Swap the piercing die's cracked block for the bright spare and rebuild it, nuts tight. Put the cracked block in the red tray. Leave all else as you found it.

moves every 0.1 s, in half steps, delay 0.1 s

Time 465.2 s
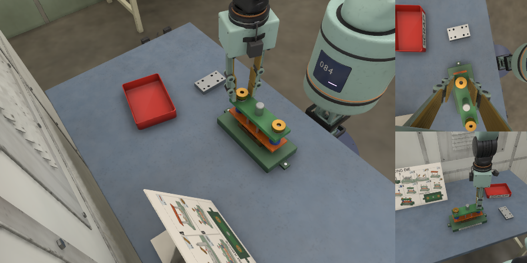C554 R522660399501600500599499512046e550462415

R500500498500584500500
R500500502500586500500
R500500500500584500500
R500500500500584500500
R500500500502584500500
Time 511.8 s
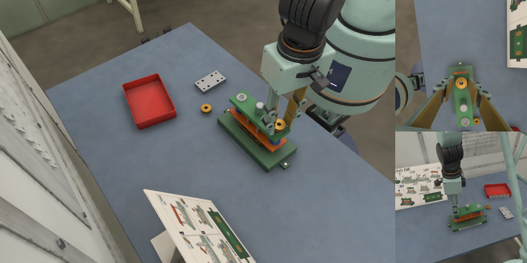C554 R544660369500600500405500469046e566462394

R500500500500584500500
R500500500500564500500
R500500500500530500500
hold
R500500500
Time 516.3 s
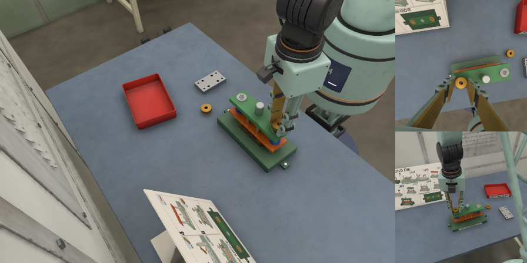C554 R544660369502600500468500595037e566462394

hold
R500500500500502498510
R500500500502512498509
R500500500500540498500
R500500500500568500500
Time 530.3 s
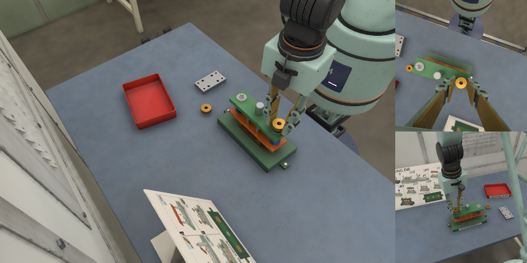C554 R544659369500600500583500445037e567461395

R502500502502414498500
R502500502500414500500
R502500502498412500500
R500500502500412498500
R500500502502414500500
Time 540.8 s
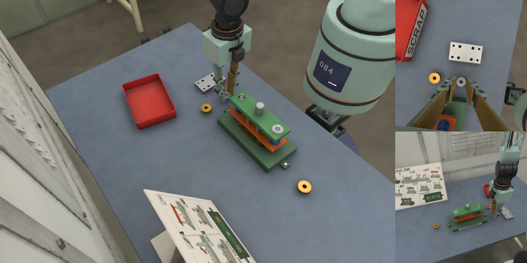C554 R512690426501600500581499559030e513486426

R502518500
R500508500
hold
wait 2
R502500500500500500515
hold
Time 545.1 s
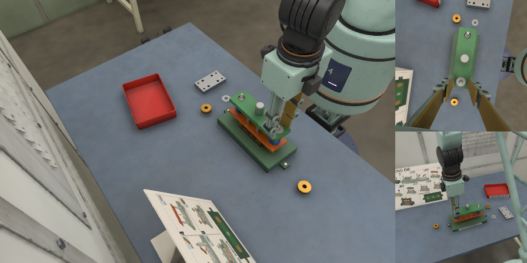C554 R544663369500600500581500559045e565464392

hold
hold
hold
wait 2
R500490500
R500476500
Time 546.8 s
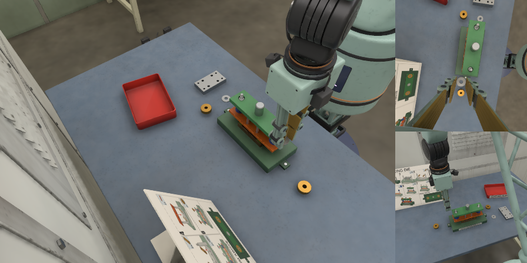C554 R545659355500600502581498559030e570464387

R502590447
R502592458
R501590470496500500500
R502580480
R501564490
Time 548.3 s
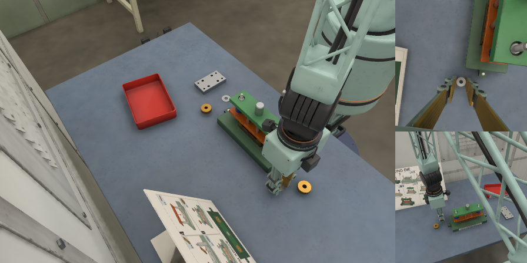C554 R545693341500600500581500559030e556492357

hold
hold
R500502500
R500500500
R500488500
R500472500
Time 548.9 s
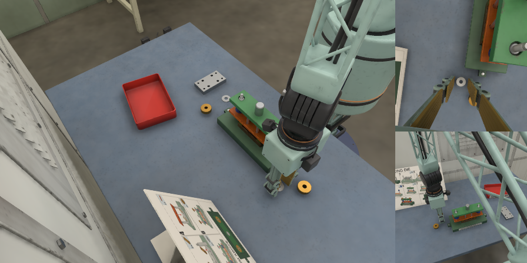C554 R545693341500600500581500559045e557492358

R500440500
R500416502
R497396508
R494392519500500500529
R488398537
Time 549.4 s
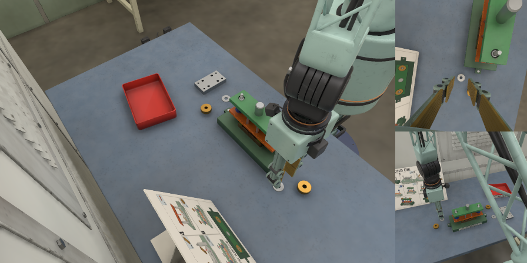C554 R545677341500600500581500559045e564479368

R484408560502500498500
R478420577
R475430587
R474440595
R470452600
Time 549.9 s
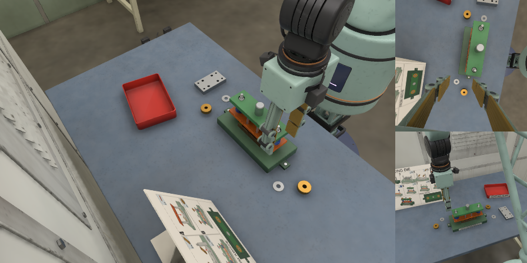C554 R541654357500600499580501559074e570461394

R471466602
R472484599
R478520579
R486554554
R491582527
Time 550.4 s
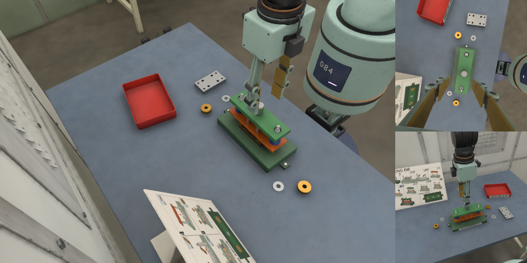C554 R534647381501600498581501559074e568454412

R497590510
R500580502
R502560500
R502536504
R500520502
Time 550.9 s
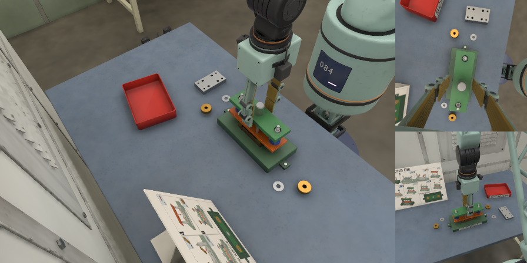C554 R533667384501600500581499559074e551467399

hold
R500502500
hold
R500500500500500500470
hold
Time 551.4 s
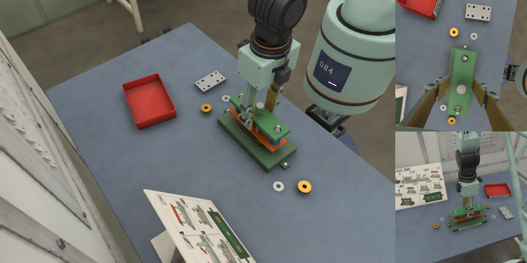C554 R533670384500600500581500559074e549469397

hold
hold
hold
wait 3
R500490500
R500476500
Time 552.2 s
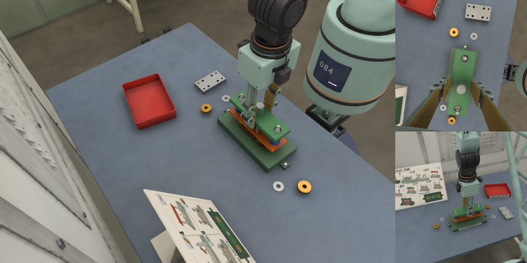C554 R533670384500600500581500559056e549469398

R500452500
R498432500
R498416498
R491420495
R476440482
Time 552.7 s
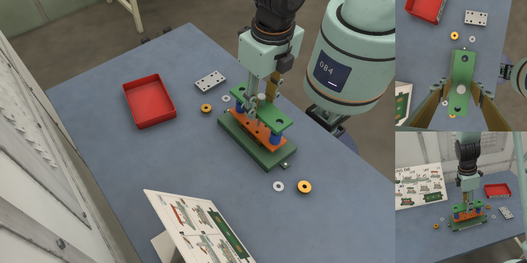C554 R533656384501600500581499559056e562458408

R456468466
R434494451
R422512444
R414524443
R412526447
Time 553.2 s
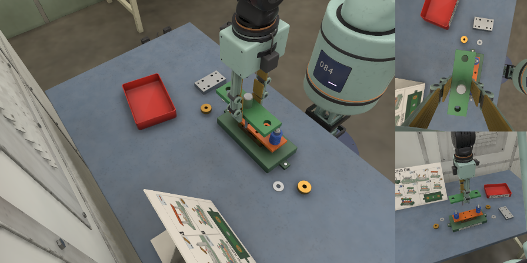C554 R518654374502600501581497559056e554464403

R412524451
R411524453
R409528457
R409532461
R414544465
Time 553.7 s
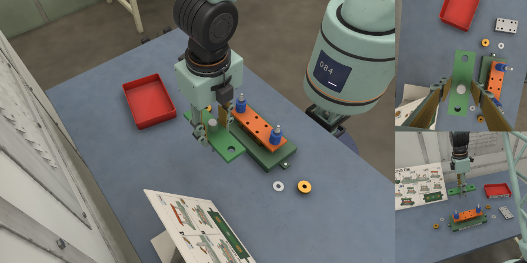C554 R495663362503600501581497559056e539477395

R424554468
R445564476
R464566484
R483554494
R494538499
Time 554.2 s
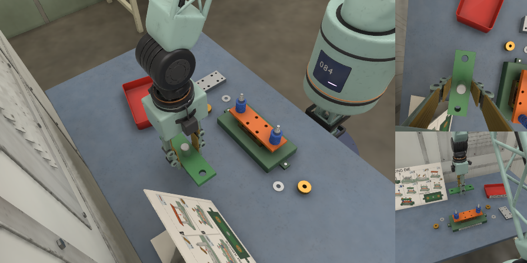C554 R480680355502600501581498559056e525493387

R502520500
R502508502
hold
hold
R502502500500502500517
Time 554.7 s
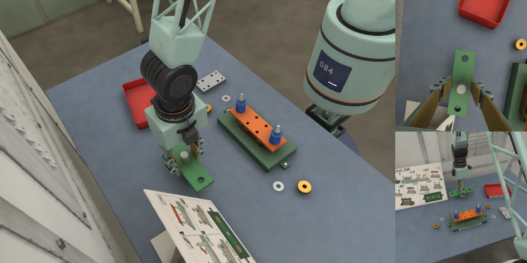C554 R480685355500600500581500559056e523495386

hold
R500502500500500500500
hold
R500498502
R502488500
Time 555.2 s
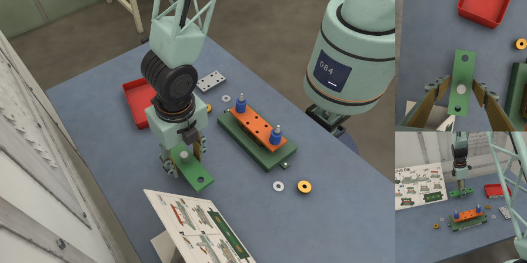C554 R480685355500600500581500559074e523495386

R502472500
R500444500
R500418502
R507398507
R516396516500500500474
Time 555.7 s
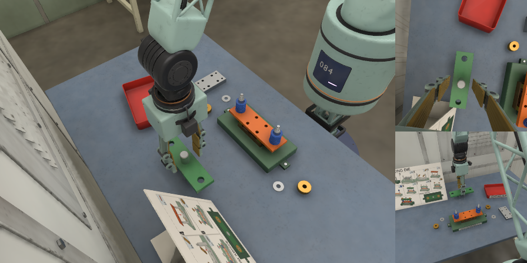C554 R480675355500600500581500559074e528488390

R534408535
R552424555
R566444569
R572458577
R577470580
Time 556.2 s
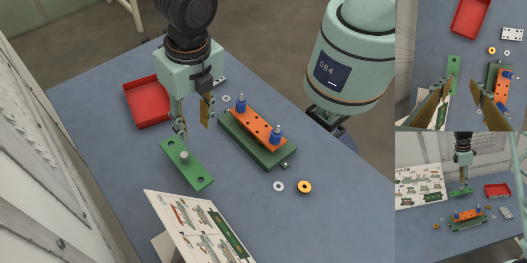C554 R492652367498600498581502559048e547466406

R577476580
R577482582
R579486582
R577500580
R572520575
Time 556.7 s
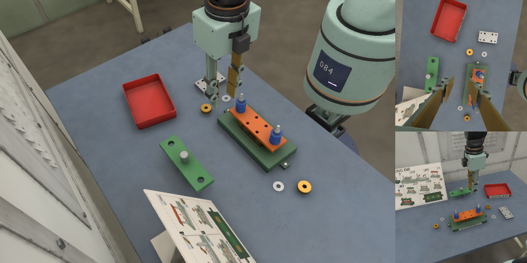C554 R511646388498600498581503559048e559456419

R557550560
R538574540
R518590518
R507592505
R502576500
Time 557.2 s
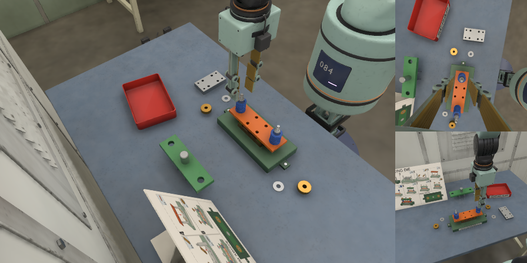C554 R522660399499600499581501559048e550462416

R502556500
R502532502
R500518502
R500508500
R500502500
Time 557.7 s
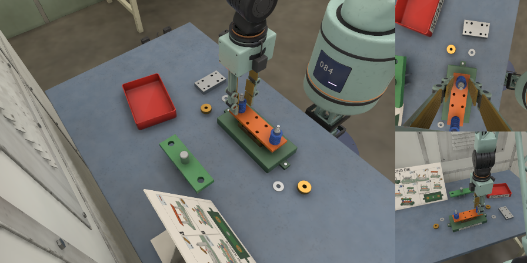C554 R522674399500600500581500559048e537472408

hold
R500500500500500500475
R500500500
hold
hold
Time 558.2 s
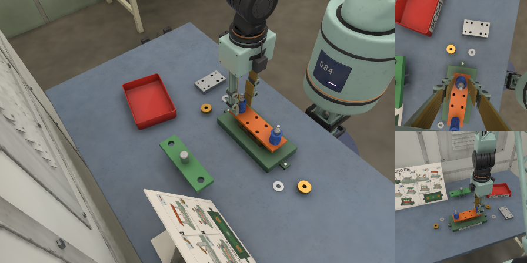C554 R522674399500600500581500559039e537472408

hold
hold
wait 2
R500488500
R500474500
R500454502
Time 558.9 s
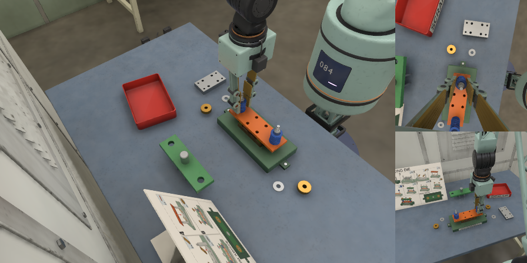C554 R522671399500600500581500559031e539470409

R500442500
R500432500
R500432500
R500432500
R496432498
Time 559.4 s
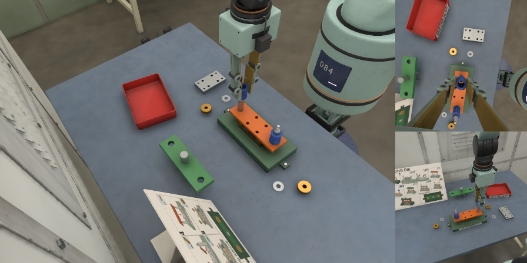C554 R522657399500600500581501559031e551461416

R483438492
R466454483
R445490474
R430522465
R424552462
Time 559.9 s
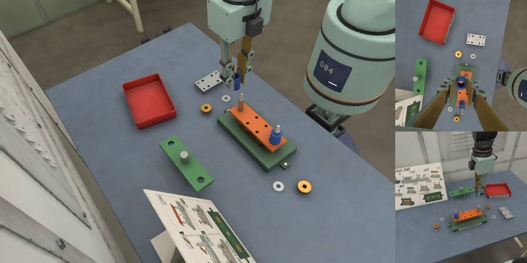C554 R514646396501600500581499559031e560455422

R428566463
R438580468
R449590475
R466598483
R481602490
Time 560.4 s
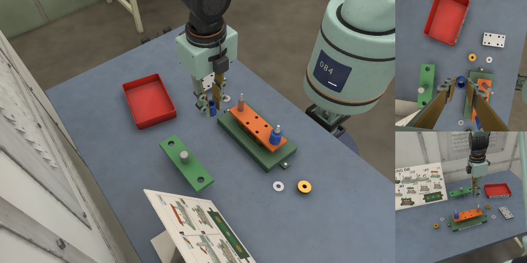C554 R498666388502600501581498559031e538470410

R494598497
R500588500
R502568500
R502550500
R502530500
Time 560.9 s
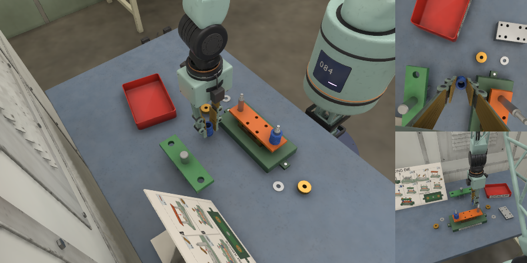C554 R496688387500600500581500559031e522488401

R500518500
hold
hold
R500502500500500500517
hold
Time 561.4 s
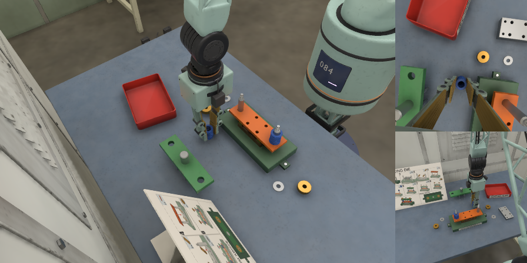C554 R496691387500600500581500559033e519491399

hold
hold
R500498500
R500488500
R502474500
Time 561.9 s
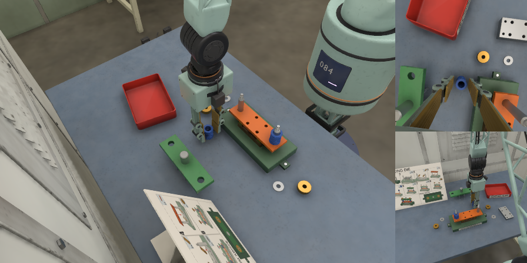C554 R496690387500600500581500559048e519491400

R502448500
R504424500
R519408494
R537408486
R558418478
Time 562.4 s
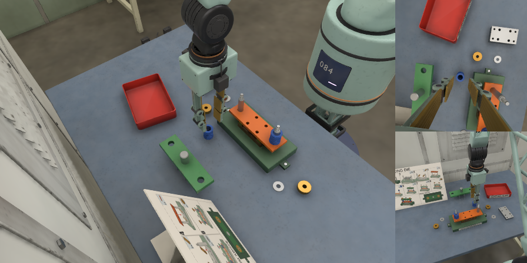C554 R499674386499600499581501559048e530479404

R574428474
R585442469
R591452466
R595460466
R597466466
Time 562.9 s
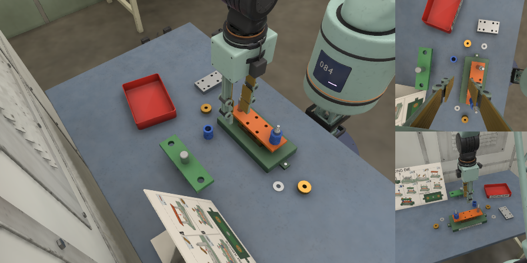C554 R519657378498600500581502559048e553464405

R599476465
R595492466
R579520470
R558548478
R533570488
